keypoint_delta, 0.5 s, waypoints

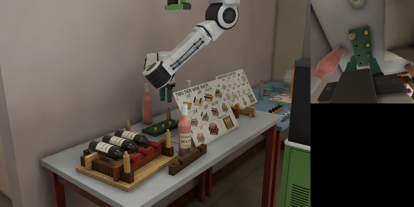R 48 457 1675, 0 100 0, 75 0 -66, 38. Base. Camera 619, -1 27 96, 100 3 0

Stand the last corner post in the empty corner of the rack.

R516540562500500500499500499 B500500500
